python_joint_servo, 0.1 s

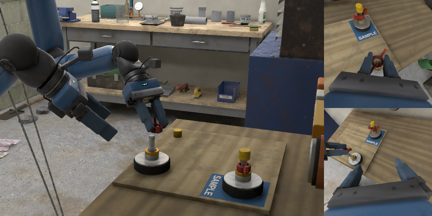R joints 28 -5 129 37 -93 140, 478 -273 1018, 63 35 -69, 44 -89 -5, 94. L joints -24 3 105 14 -66 160, 533 -45 938, 51 -48 -71, -68 -73 0, 33. Torso joints 728. Camera 781 -1082 1331, -21 93 -31, 98 22 0
right.servo_j([0.484, -0.083, 2.243, 0.648, -1.630, 2.438])
right.gripper.move(0.094)
left.servo_j([-0.426, 0.061, 1.828, 0.248, -1.149, 2.801])
left.gripper.move(0.033)
torso.move(0.728)

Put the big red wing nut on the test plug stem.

left.servo_j([-0.454, 0.040, 1.847, 0.225, -1.140, 2.833])
left.gripper.move(0.000)
